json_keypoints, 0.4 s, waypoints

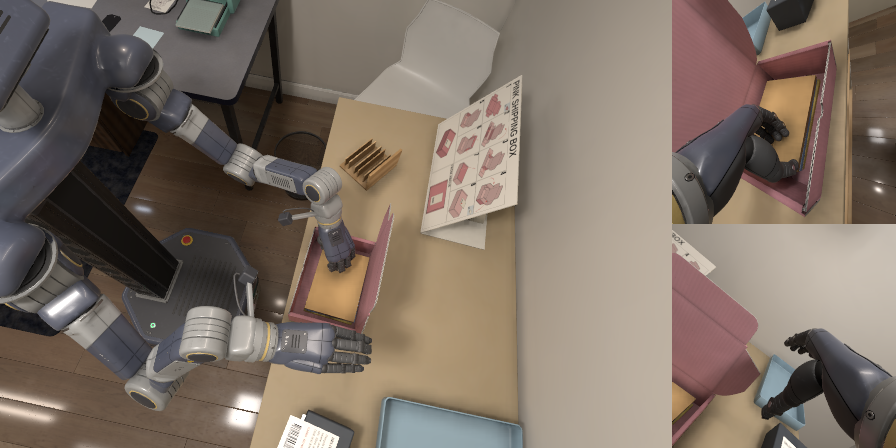R 597 -211 1054, 50 7 -86, 85 12 51, 96, tips 15 -12 123, 21 106 124, 4 106 126, -13 107 121, -27 101 104. L 543 34 829, -7 10 -99, -59 79 12, 39, tips 15 -18 124, 21 -72 124, 4 -73 125, -12 -75 121, -27 -77 110. Base. Camera 563 -302 1753, -2 42 -91, 98 19 7
{"right": {"points": [536.6, -218.9, 1157.8, 547.4, -217.7, 1024.9, 646.5, -204.3, 1083.7], "thumb": [14.9, -12.2, 123.0], "index": [20.9, 105.6, 124.2], "middle": [4.2, 105.7, 125.6], "ring": [-12.7, 106.8, 121.4], "little": [-27.1, 101.3, 103.8]}, "left": {"points": [552.0, 22.1, 948.5, 525.7, 57.1, 832.9, 560.8, 10.2, 825.8], "thumb": [15.0, -18.2, 124.4], "index": [20.9, -71.8, 124.4], "middle": [4.3, -72.7, 124.7], "ring": [-12.1, -75.2, 121.5], "little": [-27.0, -77.3, 109.6]}, "base": [0.0, 0.0, 0.000]}

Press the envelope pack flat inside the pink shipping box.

{"right": {"points": [596.7, -155.5, 1170.1, 622.2, -155.6, 1039.3, 715.1, -157.0, 1108.8], "thumb": [14.9, -12.6, 123.7], "index": [20.8, 105.6, 124.5], "middle": [4.2, 105.9, 125.6], "ring": [-12.6, 105.9, 122.0], "little": [-27.9, 103.9, 102.5]}, "left": {"points": [551.9, 22.6, 939.6, 522.2, 61.6, 825.4, 560.7, 10.3, 816.2], "thumb": [14.9, -18.3, 124.4], "index": [20.8, -78.8, 126.6], "middle": [3.9, -78.1, 125.7], "ring": [-12.1, -75.4, 121.5], "little": [-27.2, -77.1, 109.6]}, "base": [0.2, 0.0, 0.000]}
